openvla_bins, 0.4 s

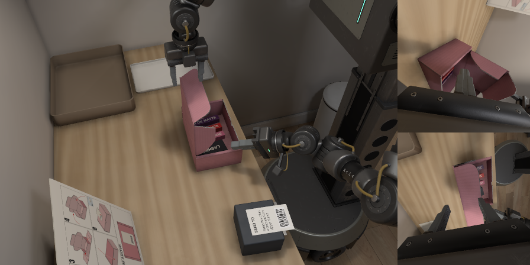R -33 -156 1045, 2 66 75, 97 -20 15, 66. L 112 39 1095, -88 9 48, -45 -50 -74, 0. Camera 1770, -3 -65 -76

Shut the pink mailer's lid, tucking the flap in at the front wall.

123 140 141 132 136 122 139 123 143 143 128 128 128 1
